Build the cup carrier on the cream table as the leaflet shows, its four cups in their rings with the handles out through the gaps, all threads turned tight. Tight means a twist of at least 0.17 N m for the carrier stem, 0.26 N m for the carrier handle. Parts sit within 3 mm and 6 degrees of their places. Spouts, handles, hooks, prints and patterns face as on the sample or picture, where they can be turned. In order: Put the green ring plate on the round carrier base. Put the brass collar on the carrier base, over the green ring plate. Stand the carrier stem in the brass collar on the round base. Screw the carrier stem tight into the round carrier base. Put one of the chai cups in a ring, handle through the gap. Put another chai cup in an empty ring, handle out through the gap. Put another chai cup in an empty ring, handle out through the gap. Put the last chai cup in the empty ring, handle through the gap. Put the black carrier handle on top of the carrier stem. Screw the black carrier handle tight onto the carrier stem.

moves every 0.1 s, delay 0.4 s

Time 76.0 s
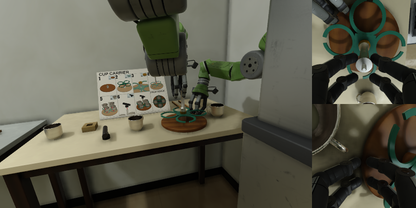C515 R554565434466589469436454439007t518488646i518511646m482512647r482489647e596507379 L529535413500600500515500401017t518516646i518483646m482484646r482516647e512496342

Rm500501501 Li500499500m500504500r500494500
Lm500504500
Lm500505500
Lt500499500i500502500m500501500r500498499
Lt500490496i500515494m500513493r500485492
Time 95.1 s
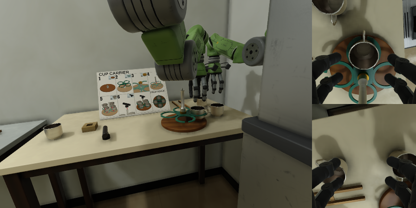C515 R584540459500600499517499401072t518456647i518544647m482543647r482457647e597493387 L550539413500600500496500400072t519544646i518456646m482457646r482543647e519499346

R491505526501469500500
R493508520502474501500
R495512511502481501500
R498513504501488500500
R499508500
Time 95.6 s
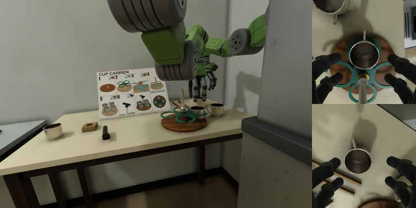C515 R578540477500600498575499434072t518456647i518544647m482543647r482457647e593483404 L550539413500600500496500400072t519544646i518456646m482457646r482543647e519499346

R500502499501499500500
hold
hold
hold
hold
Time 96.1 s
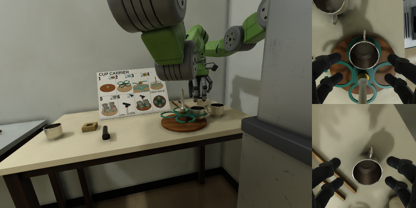C515 R576545482500600499589499455072t518456647i518544647m482543647r482457647e592481406 L550539413500600500496500400072t519544646i518456646m482457646r482543647e519499346

R499499499
R499498499
hold
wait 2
R498502490500505500500
R496506482500511500500
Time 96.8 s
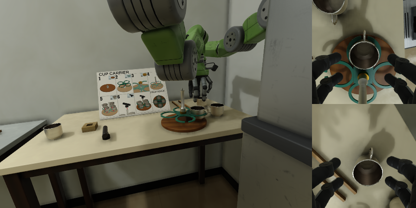C515 R576545482500600500589500454072t518456647i518544647m482543647r482457647e592482406 L550539413500600500496500400072t519544646i518456646m482457646r482543647e519499346

R496513481500514500500
R497517486500513500500
R499518492500508500500
R499516497 L500500499
R500512499
R500509499
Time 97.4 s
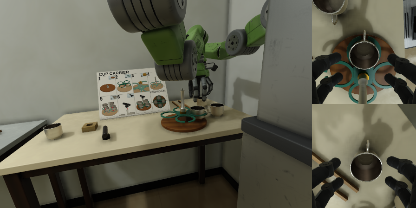C515 R575549476500600500581500442072t518456647i518544647m482543647r482457647e592487400 L550539413500600500496500400072t519544646i518456646m482457646r482543647e519499346

R500506499
R500504499
R499502499
hold
hold
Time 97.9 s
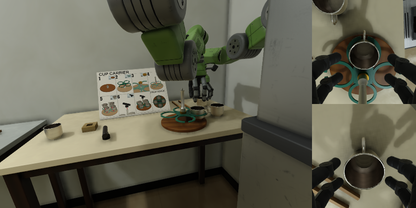C515 R575556475500600499578500438072t518456647i518544647m482543647r482457647e592489400 L550539413500600500496500400072t519544646i518456646m482457646r482543647e519499346

hold
Rt500505500i500495500m500495500r500505500
hold
Rt500505500i500495500
Rt500505500i500495500m500495500r500505500
Rt500505500i500495500m500495500r500505500
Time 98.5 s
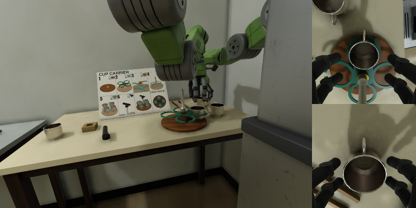C515 R574557475500600500579500438071t518456647i518544647m482543647r482457647e592489400 L550539413500600500496500400072t519544646i518456646m482457646r482543647e519499346

Rt500505500i500495500m500495500r500505500
Rt500505500i500495500m500495500r500505500
Rt500505500i500495500m500495500r500505500
Rt500501500i500495500m500494500r500505500
Rt500503499i500496499m500496499r500504499
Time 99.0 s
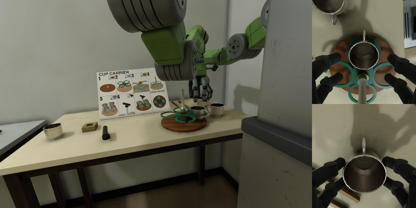C515 R574557475500600500579500438053t518466647i518535647m482535647r482465647e592490400 L550539413500600500496500400072t519544646i518456646m482457646r482543647e519499346

Rt500507498i500489497m500489497r500510497
Rt500513497i500484496m500483496r500517496
R500496498t500513497i500483496m500482496r500518496 L499496499
R500491498m500483496 L499489499
R499485497i500483496 L499481499
R496482494 L498475500
R493480489 L495470502
R491478486 L490465504
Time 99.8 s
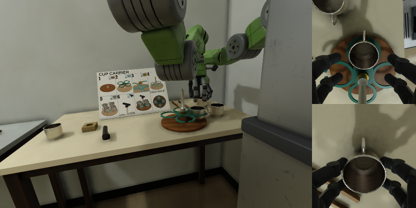C515 R574557475500600500579500438048t519468646i518532646m482532647r482468646e592490400 L550539413500600500496500400072t519544646i518456646m482457646r482543647e519499346

R491480485 L481466508
R492483487 L468474514
R494488491 L455484516
L447492513
L443500502
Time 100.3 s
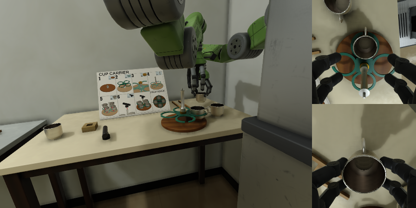C515 R572548471500600500579500438047t519468646i518532646m482532647r482468646e592489396 L548525414500600500496500400072t519544646i518456646m482457646r482544647e519490348

L444506489
Re500500502 L453517482e487504476
R500498498 L466533483e492511477
L479543489
L490544494
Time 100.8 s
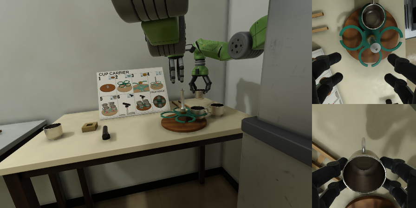C515 R570544468500600500579500438047t519468646i518532646m482532647r482468646e591489394 L522518420501600500496500400072t519544646i518456646m482457646r482544647e511484347

L496535499
L499528499
L500517499
hold
L501501498
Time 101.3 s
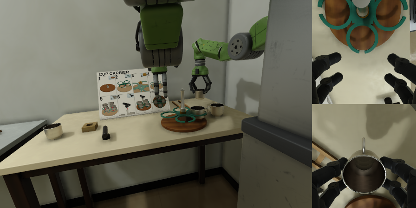C515 R570543468500600500579500438047t519468646i518532646m482532647r482468646e591490394 L509536414500600500496500400072t519544646i518456646m482457646r482544647e508493339

hold
hold
B498504500
B493515500
B487530500
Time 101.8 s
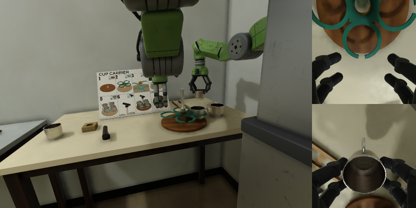C515 R570543468500600500579500438047t519468646i518532646m482532647r482468646e591490394 L509542414500600500496500400072t519544646i518456646m482457646r482544647e508495338

B481542500
B478547500
B479546500
B484537500
B490522500
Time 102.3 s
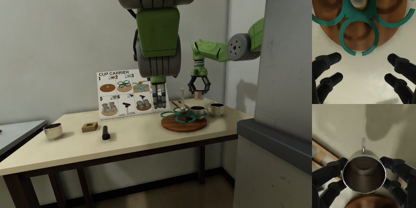C515 R564544464499600499578500438047t519468646i518532646m482532647r482468646e582490387 L503543410499600499496499400072t519544646i518456646m482457646r482544647e499495331

hold
hold
hold
hold
hold
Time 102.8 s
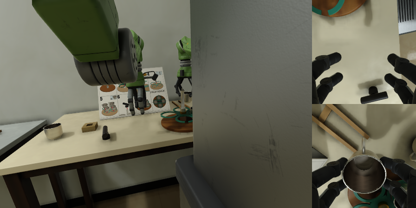C515 R545543450501600500579499438047t519468646i518532646m482532647r482468646e568490377 L484542395501600500496501400072t519544646i518456646m482457646r482544647e485495321

hold
hold
hold
hold
hold
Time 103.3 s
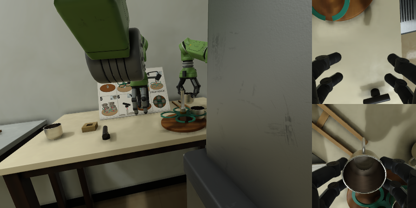C515 R548544452500600499578500438047t519468646i518532646m482532647r482468646e569490377 L487542397500600500496500400072t519544646i518456646m482457646r482544647e486495321

R498497494500496500500
R493493488500491500500
R489490483500486500500
R487489480500484500500
R485489476500480500500
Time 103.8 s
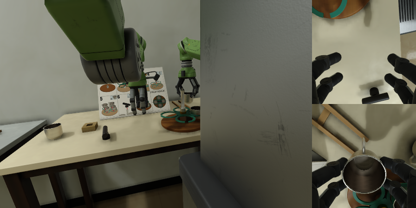C515 R547544451500600500579500438047t519468646i518532646m482532647r482468646e568490377 L486543397500600500496500400072t519544646i518456646m482457646r482544647e486495321

R483489473500477500500
R482491472500477500500
R483495473499478500500
R487503479499481500500
R491510485499486500500
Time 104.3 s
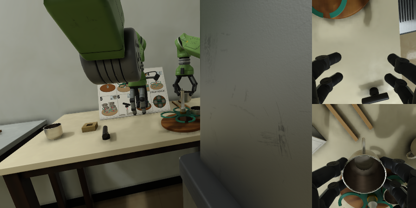C515 R541539441500600500593500463047t519468646i518532646m482532647r482468646e567490369 L486542397500600500496500400072t519544646i518456646m482457646r482544647e486495321

R495514492500492500500
R499513497
R501508499
hold
hold
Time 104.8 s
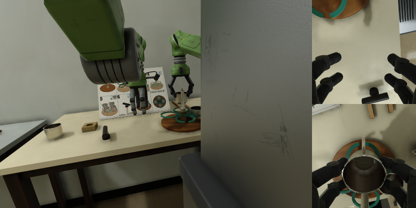C515 R534539431500600500600500494047t519468646i518532646m482532647r482468646e566491363 L486542397500600500496500400072t519544646i518456646m482457646r482544647e486495321

R500499499
hold
R500503500
R500507501
R500511501
R500513500
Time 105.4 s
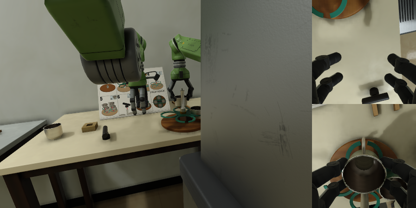C515 R534543431500600500600500497047t519468646i518532646m482532647r482468646e566493362 L486542397500600500496500400072t519544646i518456646m482457646r482544647e486495321

R500515498
R500514498
R500512499
R501509499
R501506499
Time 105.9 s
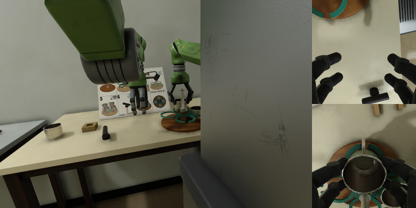C515 R534549431500600500600500497047t519468646i518532646m482532647r482468646e566495362 L486542397500600500496500400072t519544646i518456646m482457646r482544647e486495321

R501505499
hold
hold
hold
Rt500506499i500491499m500491499r500509499
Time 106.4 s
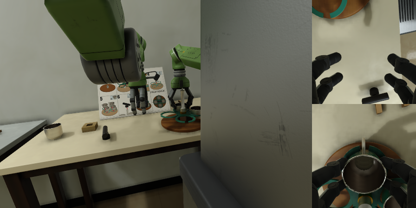C515 R534554431500600500600500497047t519468646i518532646m482532647r482468646e567497361 L486542397500600500496500400072t519544646i518456646m482457646r482544647e486495321

Rt500501500i500499500m500499500r500501500
Rt500499500i500501500m500501500r500499500
Rt500498500i500501500m500501500r500499500
Rt500498500i500502500m500502500r500498500
Rt500497500i500502500m500502500r500497500
Rt500494500i500507500m500507500r500493500
Ri500505500m500505500r500494500
Rr500496500
hold
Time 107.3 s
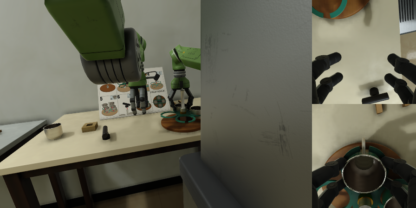C515 R534554431500600500600500497054t519465647i518535647m482535647r482465647e567497361 L486542397500600500496500400072t519544646i518456646m482457646r482544647e486495321

R500496499 L496499499500504500500
R500489499 L490499500500510500500
R502482500t500496500i500504500m500504500r500496500 L482499500500517500500
R506478501 L475498501500523500500
R516479503m500504500 L470498501500529500500
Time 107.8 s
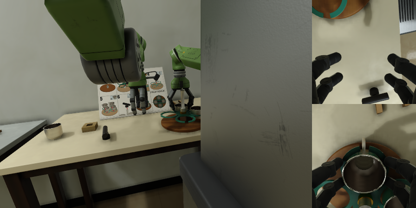C515 R534554431500600500600500497063t519460646i518540647m482539647r482460647e567497361 L486542397500600500495500400072t519544646i518456646m482457646r482544647e486495321

R528484505i500502500 L466497502501533500500
R539490508 L462498502501537501500
R547494510 L459498502501540501500
R548498511 L457497502500542501500
R544500510 L455497502500543501500
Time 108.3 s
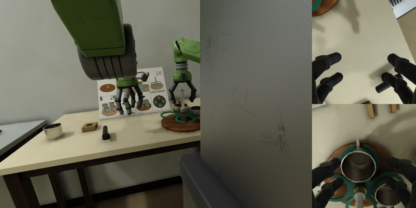C515 R538545432500600500600500497070t519457646i518543647m482543647r482457647e568494362 L474542397501600500458500409072t519544646i518456646m482457646r482544647e484493322

R536500508e507500503 L455497503500544501500e487485513
R528500506e508498505 L454497503501544501500e492490508
R518500504 L455497502501544501500
R508500501 L455497502500544501500
R502499499 L455497503500544501500
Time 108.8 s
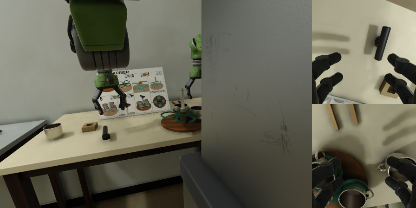C515 R562543438500600500600500497071t519456646i518544647m482544647r482456647e576493363 L449541399501600500405501468072t519544646i518456646m482457646r482544647e478487328

L455497503500544501500
R500499499 L455497502500544501500
L455496502501544501500
L456497502501543501500
L456497502501544501500
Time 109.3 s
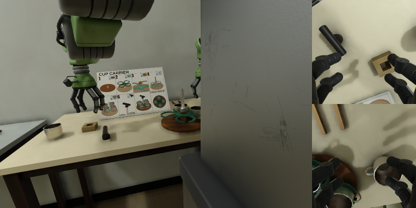C515 R567543439500600500600500497071t519456646i518544647m482544647r482456647e577493364 L428540400501600500407501537072t519544646i518456646m482457646r482544647e470482334

L456497502501544501500e471490517
Re500501502 L456497503501543501500e470496517
L457499503500542501500
L459500502500540501500
L465504501501536501500
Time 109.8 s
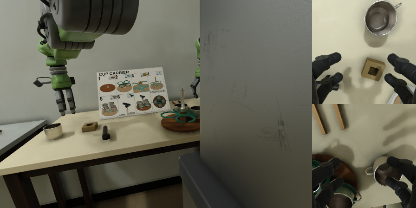C515 R567543439500600500600500497071t519456646i518544647m482544647r482456647e577493364 L402539402501600500468500595072t519544646i518456646m482457646r482544647e453474344

L472508501501531501500
L481512501501524501500
L490513500501516501500
L498511500501509501500
L501505500
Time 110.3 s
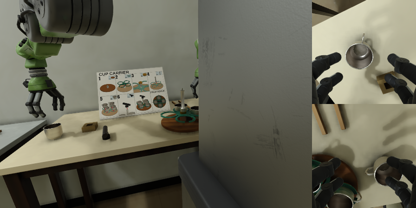C515 R567543439500600500600500497071t519456646i518544647m482544647r482456647e577493364 L383540403501600500530500596072t519544646i518456646m482457646r482544647e440469350

hold
hold
hold
hold
L502499498
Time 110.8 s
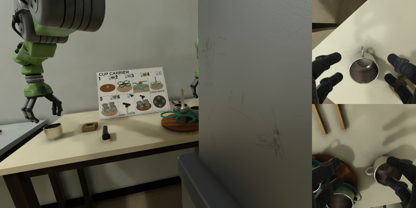C515 R567543439500600500600500497071t519456646i518544647m482544647r482456647e577493364 L379545403500600500549500587072t519544646i518456646m482457646r482544647e436468352

L503499498
hold
hold
hold
L507500496500499500500e504507498
L512502493499497500500e510515494
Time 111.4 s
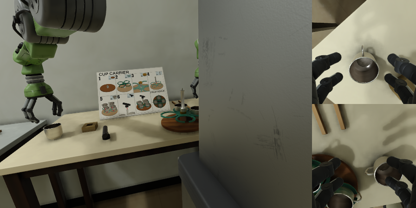C515 R567543439500600500600500497071t519456646i518544647m482544647r482456647e577493364 L379546403500600500549500587072t519544646i518456646m482457646r482544647e436469352

Re500500502 L514505492499496500500e512521493
Re500498502 L512507493500496500500e510520494
L510512494500497500500
L508515496500497500500
L504515498
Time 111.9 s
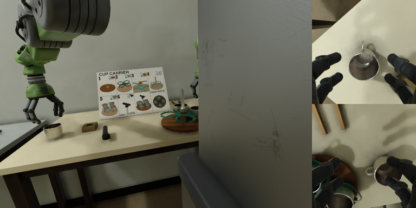C515 R567543439500600500600500497071t519456646i518544647m482544647r482456647e577493364 L383547401500600500546500589072t519544646i518456646m482457646r482544647e440474350

L502513499
L501510499
L501508499
L501505499
L501503499
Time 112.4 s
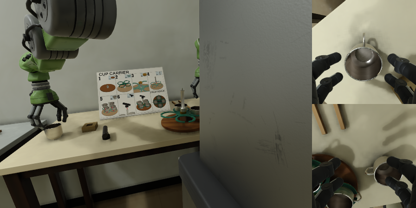C515 R567543439500600500600500497071t519456646i518544647m482544647r482456647e577493364 L386554400500600499542500591072t519544646i518456646m482457646r482544647e442480348

hold
hold
L501499499
hold
Lt500497500i500503500m500503500r500497500
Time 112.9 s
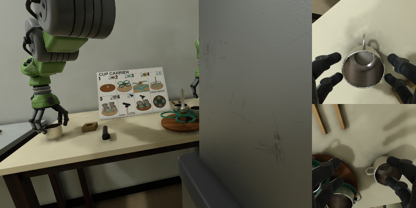C515 R567543439500600500600500497071t519456646i518544647m482544647r482456647e577493364 L386557400500600500542500591072t519544646i518456646m482457646r482544647e442481348

Lt500495500i500505500m500505500r500495500
Lt500495500i500505500m500505500
Lt500495500i500505500m500505500r500495500
Lt500495500i500505500m500505500r500495500
Lt500495500i500505500m500505500r500495500
Lt500496500i500505500m500505500r500495500
Lt500495500i500505500m500505500r500495500
Lt500496500i500505500m500505500r500495500
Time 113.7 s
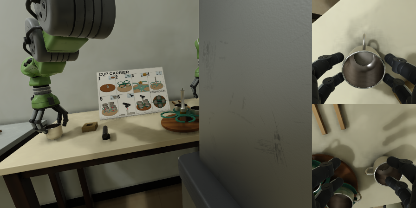C515 R567543439500600500600500497071t519456646i518544647m482544647r482456647e577493364 L386557400500600500542500591060t519538646i518462646m482462646r482538647e442481348

Lt500499500i500501500m500501500r500498500
Lt500496499i500508498m500508498r500492498
Lt500491498i500515497m500515497r500485497
L501497499500499500500t500488498i500518496m500518496r500482496
L501490499500498500500t500489498
L503482499500496500500
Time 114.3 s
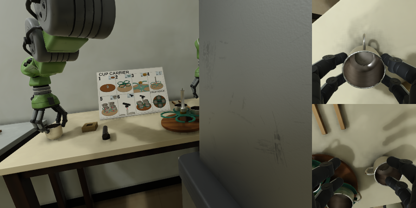C515 R567543439500600500600500497071t519456646i518544647m482544647r482456647e577493364 L386557400500600500542500591051t519533646i518466647m482466647r482533647e442481348

L509475499500493500500
L518472498500489500500
L531472499500485500500
L543477498500482500500
L554484498500480500500
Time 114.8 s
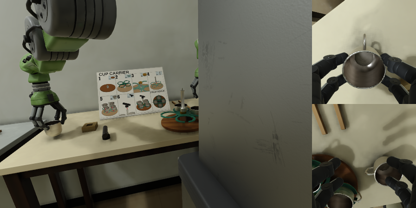C515 R567543439500600500600500497071t519456646i518544647m482544647r482456647e577493364 L387551400500600500537500593048t519532646i518468646m482468646r482532647e443480347

L561489498499478500500
L566493498499477499500
L567495497499476499500
L568496497500475499500
L567495497500475499500
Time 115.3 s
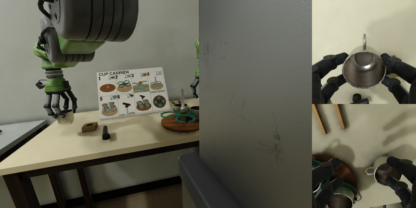C515 R567543439500600500600500497071t519456646i518544647m482544647r482456647e577493364 L409541399499600500505500600048t519532646i518468646m482468646r482532647e459484340

L568495497500476499500
L568496498499476499500
L568496498499476499500
L567496497500476499500
L567496497500476498500
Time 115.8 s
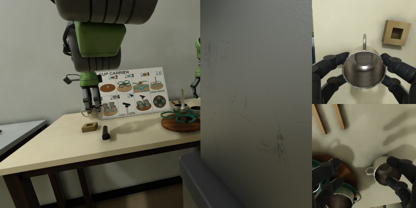C515 R567543439500600500600500497071t519456646i518544647m482544647r482456647e577493364 L440538399499600500467499594048t519532646i518468646m482468646r482532647e473489331

L568495497500476498500
L568495497500476499500
L567496497500476499500
L567496498500475499500e513499506
L567496497499475499500e514495509
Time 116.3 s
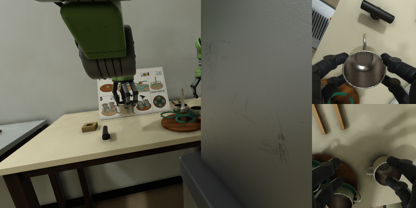C515 R567543439500600500600500497071t519456646i518544647m482544647r482456647e577493364 L474536398500600500431500572048t519532646i518468646m482468646r482532647e483493324

L564496497500477499500e515495511
L560498497500479499500e516498511
L554500498500481498500e516499511
L546505498500483498500
L533512498500486499500
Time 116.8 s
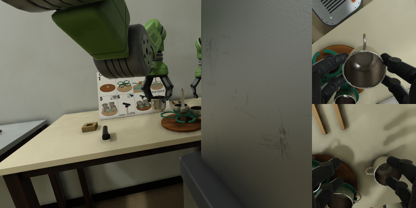C515 R567543439500600500600500497071t519456646i518544647m482544647r482456647e577492364 L508534398499600500407499536048t519532646i518468646m482468646r482532647e490493326

L522516498500490499500
L511517498500494499500
L503514498
L499508499
hold
